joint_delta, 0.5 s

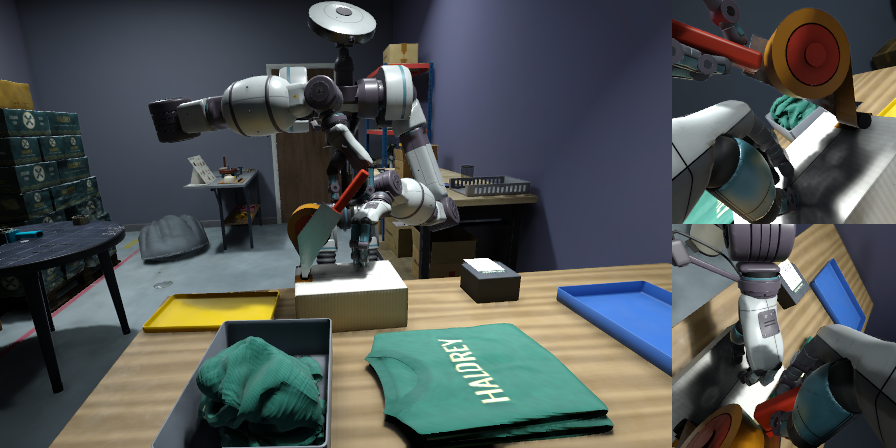R joints 87 44 -80 117 71 -73 -26, 602 -78 304, 37 -33 -87, 1 94 -35, 17, tips 22 42 152, 30 78 154, 5 80 155. L joints 20 20 -37 121 4 -62 23, 583 -31 137, 34 -15 -93, -84 39 -37, 14, tips 21 -40 153, 30 -75 154, 6 -75 154. Torso joints 562. Base. Camera 1473 -172 473, -96 8 -26, 9 100 -3

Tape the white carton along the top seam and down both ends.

R496426496478472492552485t510527490i499484495m501486493 L333444536513245778572499t501499500i500500500m500500500 B500500500
